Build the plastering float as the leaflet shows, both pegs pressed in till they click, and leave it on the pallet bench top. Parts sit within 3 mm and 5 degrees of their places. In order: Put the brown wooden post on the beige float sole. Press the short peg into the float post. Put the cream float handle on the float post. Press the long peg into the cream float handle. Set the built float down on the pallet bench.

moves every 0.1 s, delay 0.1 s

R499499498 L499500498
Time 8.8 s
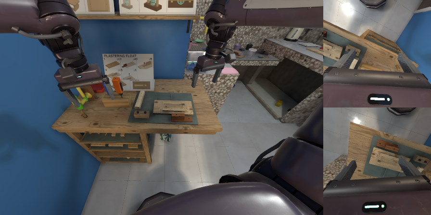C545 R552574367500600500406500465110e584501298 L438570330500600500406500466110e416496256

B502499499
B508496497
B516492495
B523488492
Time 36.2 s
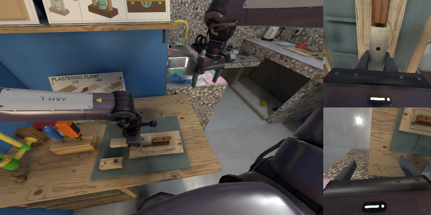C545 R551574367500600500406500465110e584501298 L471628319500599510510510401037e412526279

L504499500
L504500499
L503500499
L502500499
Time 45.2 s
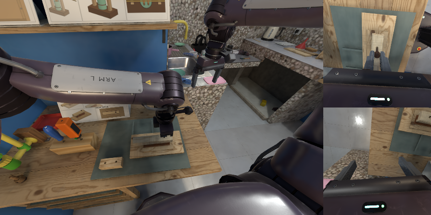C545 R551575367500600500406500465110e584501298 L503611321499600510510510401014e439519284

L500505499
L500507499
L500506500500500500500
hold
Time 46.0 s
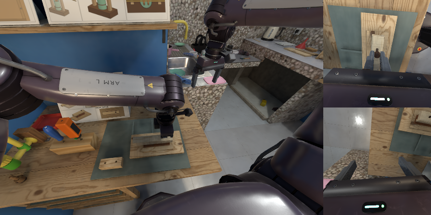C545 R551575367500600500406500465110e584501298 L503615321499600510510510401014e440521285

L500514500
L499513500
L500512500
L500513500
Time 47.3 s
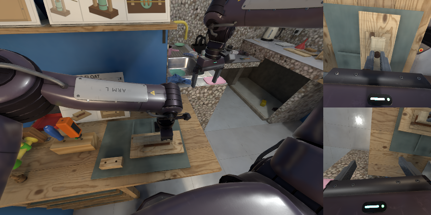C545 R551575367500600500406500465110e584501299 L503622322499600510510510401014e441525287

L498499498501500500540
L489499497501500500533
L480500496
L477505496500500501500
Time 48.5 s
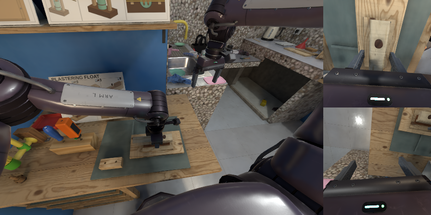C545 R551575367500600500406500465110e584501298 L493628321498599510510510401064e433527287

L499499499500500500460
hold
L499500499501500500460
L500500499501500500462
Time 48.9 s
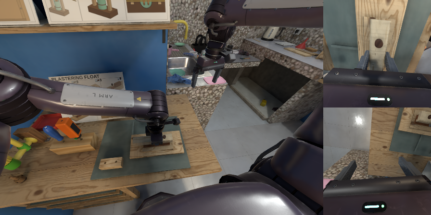C545 R551575367500600500406500465110e584501298 L493628321498599510510510401038e433527287

hold
hold
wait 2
L500486499
L500474498499500499500
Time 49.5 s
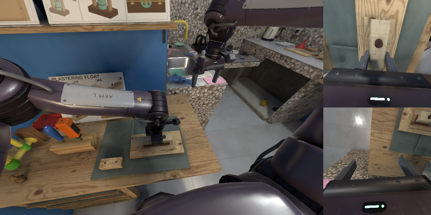C545 R551575367500600500406500465110e584501298 L493627321498599510510510401037e433526286

L499471498495499498500
L499476496491500498500
L500485497493500499500
L500494498
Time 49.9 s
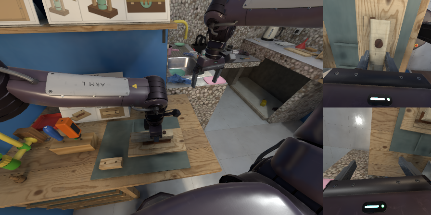C545 R551574367500600500406500465110e584501298 L493617321500600500511500401037e432522285

hold
hold
hold
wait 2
B501499499
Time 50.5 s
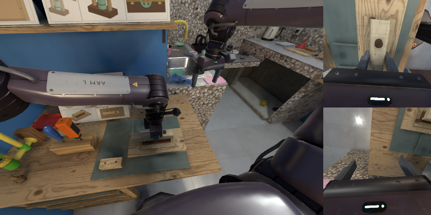C545 R551575367500600500406500465110e584501298 L494617320500600500511500401037e432522285

B501499498
B502499498
B502499498
B502498498
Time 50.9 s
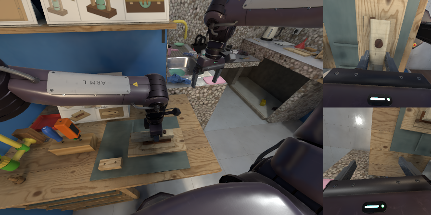C545 R551575367500600500406500465110e584501298 L494617321500600500511500401037e432522285

B502498497
B503498497
B503498497
B503497496
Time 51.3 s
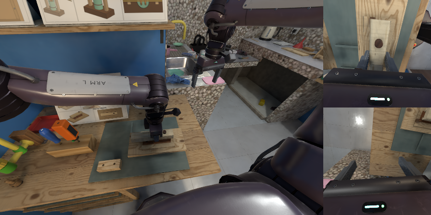C545 R551575367500600500406500465110e584501298 L494617321500600500511500401037e432522285

B503497496
B503497496
B503497496
B504497496
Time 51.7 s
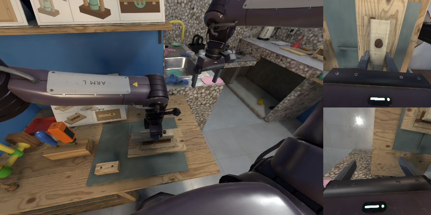C545 R551575367500600500406500465110e584501298 L494617320500600500511500401037e433522285

B504497495
B504497495
B504497495
B504497495
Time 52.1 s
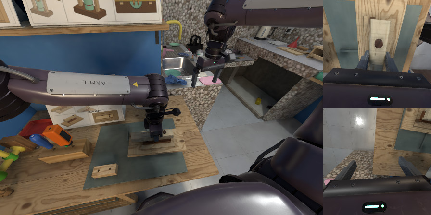C545 R551575367500600500406500465110e584501298 L494617320500600500511500401037e433522285

B504497495
B504496495
B504496495
B504497496
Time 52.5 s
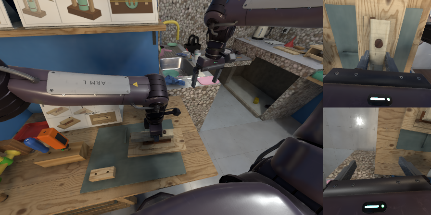C545 R551575367500600500406500465110e584501298 L494617320500600500511500401037e433522285

B504497496
B504497495
B504497495
B504497496
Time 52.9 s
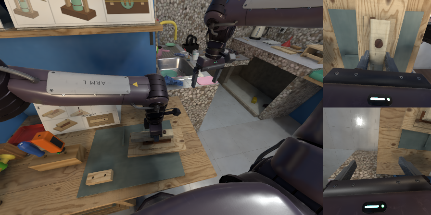C545 R551575367500600500406500465110e584501298 L494617320500600500511500401037e433522285

B503497496
B503497496
B503498496
B503498497
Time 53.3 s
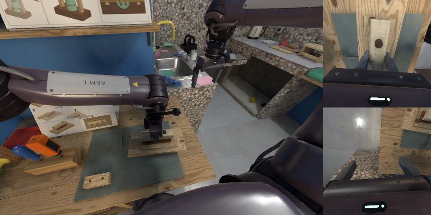C545 R551575367500600500406500465110e584501298 L494617320500600500511500401037e432522285

B503498497
B502498497
B502498497
hold
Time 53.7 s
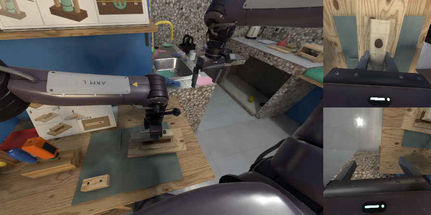C545 R551575367500600500406500465110e584501298 L494617320500600500511500401037e433522285

B501499499
B501499499
hold
B501500499
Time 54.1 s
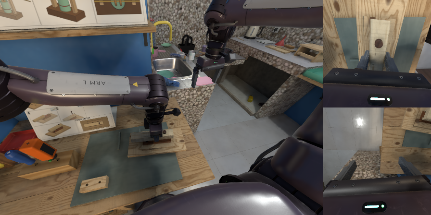C545 R551575367500600500406500465110e584501298 L494617320500600500511500401037e432522285

hold
hold
hold
B501499499
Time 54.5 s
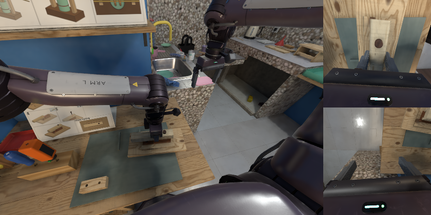C545 R551575367500600500406500465110e584501298 L494617320500600500511500401037e432522285

B501498498
B502498498
B502499498
B502498497
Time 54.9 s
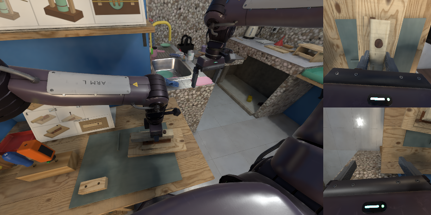C545 R551575367500600500406500465110e584501298 L494617321500600500511500401037e432523285

B502498497
B503498497
B503498496
B503497496
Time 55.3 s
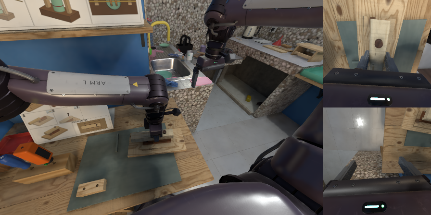C545 R551575367500600500406500465110e584501298 L494617321500600500511500401037e433522285

B504497496
B504497496
B504497495
B504497495
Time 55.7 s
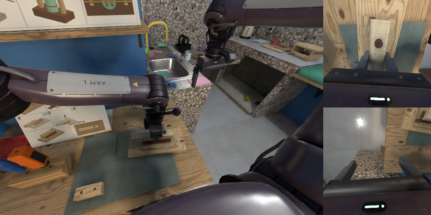C545 R551575367500600500406500465110e584501298 L494617320500600500511500401037e433522285

B504497495
B504496496
B504496495
B504497495
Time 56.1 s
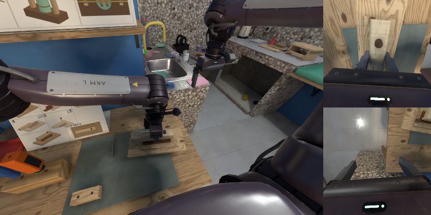C545 R551575367500600500406500465110e584501298 L494617320500600500511500401037e433522285

B504497495
B504497496
B504497496
B504497495
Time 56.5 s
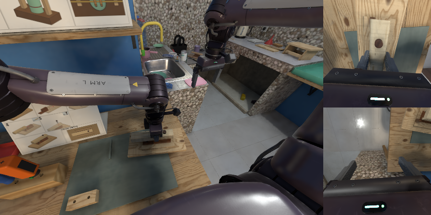C545 R551575367500600500406500465110e584501298 L494617320500600500511500401037e432522285

B503497495
B503497496
B503497497
B503498497
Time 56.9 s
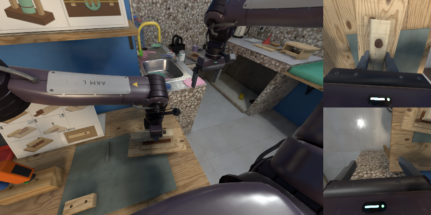C545 R551575367500600500406500465110e584501298 L494617320500600500511500401037e432522285

B503498497
B503498497
B502498497
B501499497
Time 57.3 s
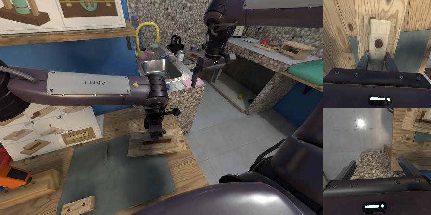C545 R551575367500600500406500465110e584501298 L494617320500600500511500401037e433522285

B501499498
hold
B501499499
hold
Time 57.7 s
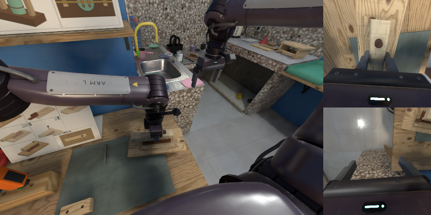C545 R551575367500600500406500465110e584501298 L494617320500600500511500401037e432522285

hold
hold
hold
L489497510500498500500
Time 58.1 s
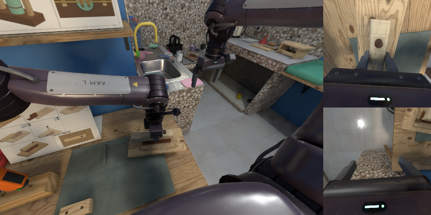C545 R551575367500600500406500465110e584501298 L494617320500600500511500401037e432522285

L479497523500497500500
L470498533500495500500
L466498538501494500500
L464498540501494500500
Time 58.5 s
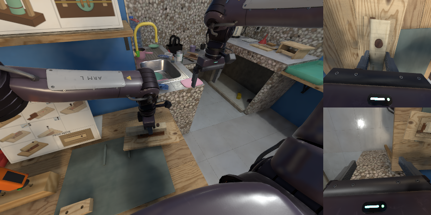C545 R551575367500600500406500465110e584501298 L482617334500600500518500402037e430524285

L464497540501494500500
L464497540501494500500
L465498539501494500500
L466501537501494500500
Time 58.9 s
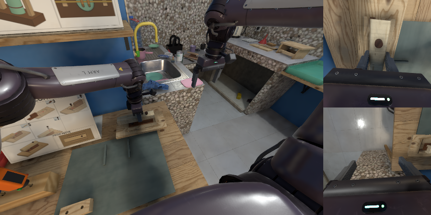C545 R551575367500600500406500465110e584501298 L466617353501600500527500404037e433527287

L470506532500495500500
L481517520
L492525508501499501500
L497524500
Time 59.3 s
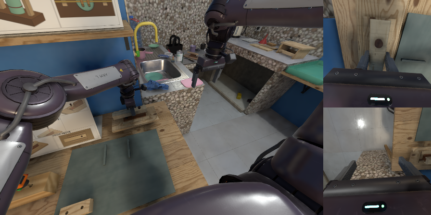C545 R551575367500600500406500465110e584501297 L458624363501600499531499405037e439534289

L498517498
L499511497
L500508497e504515503
Le505511502
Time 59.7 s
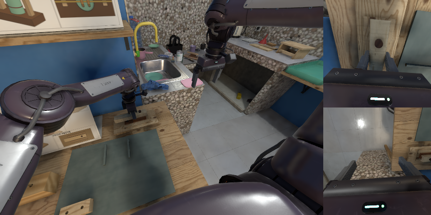C545 R551575367500600500406500465110e584501298 L457632364500600500531500405037e439541291

hold
L500500497
hold
L499497498500500500500
hold
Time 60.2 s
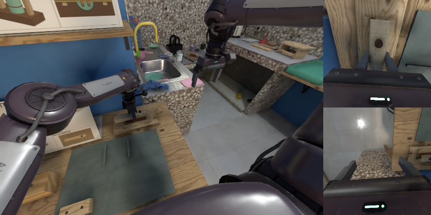C545 R551574367500600500406500465110e584500298 L457632364499600500531500405037e440541291

hold
hold
L500500498501500500517
hold
L499499497
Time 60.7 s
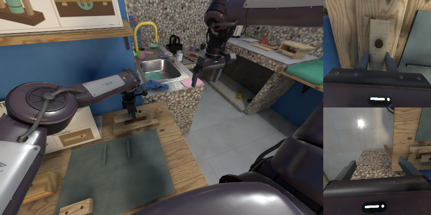C545 R551574367500600500406500465110e584500298 L457632364499600501531501405037e439541291

hold
hold
hold
L499499498500500499516
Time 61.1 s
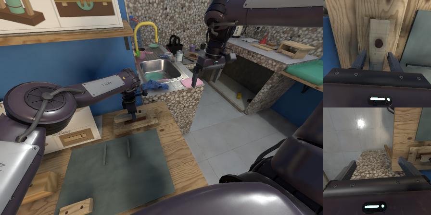C545 R551574367500600500406500465110e584500298 L457632364499600501531501405054e439541291

L500490497
L500478497
L500464497
L500454497
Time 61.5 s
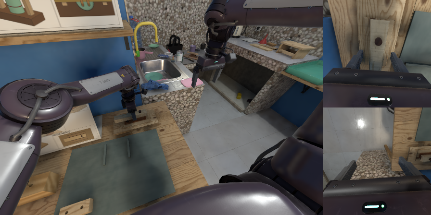C545 R551574367500600500406500465110e584500298 L457625364500600500531500405070e439536290

L499458497
L499469497
L499483498
hold
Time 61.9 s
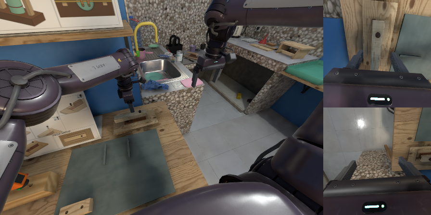C545 R551574367500600500406500465110e584500298 L457609364500600501531501405070e441529289

hold
hold
hold
hold
L499499496
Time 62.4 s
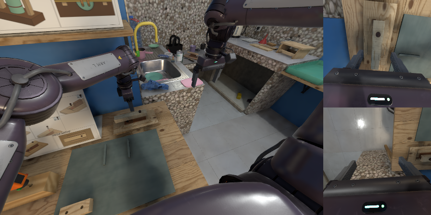C545 R551574367500600500406500465110e584500298 L457608364500600500531500405070e441529288

L499500496
hold
hold
hold
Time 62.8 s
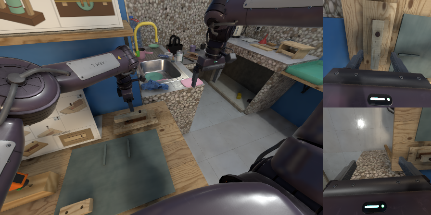C545 R551574367500600500406500465110e584500298 L457609363500600500531500405070e440528288

hold
hold
hold
hold
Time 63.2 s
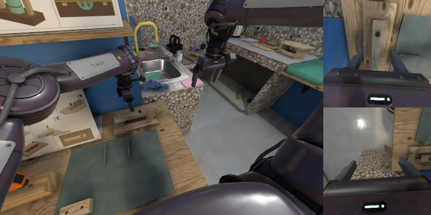C545 R551574367500600500406500465110e584500298 L457609363500600500531500405070e440528288

hold
hold
hold
hold
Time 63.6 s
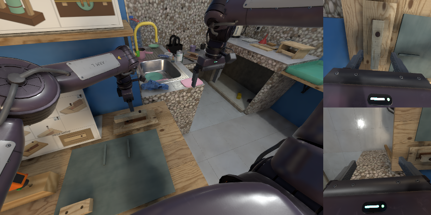C545 R551574367500600500406500465110e584500298 L457609363500600500531500405070e440528288

done
